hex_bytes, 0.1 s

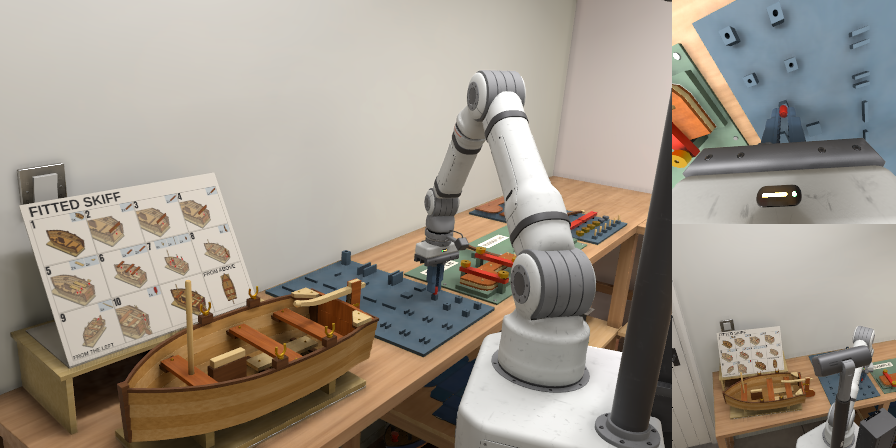R 272 655 1555, 0 100 0, -82 0 -58, 10. Camera 698, 1 30 95, 100 -4 0

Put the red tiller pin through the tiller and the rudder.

80680D78E80080080EFFF
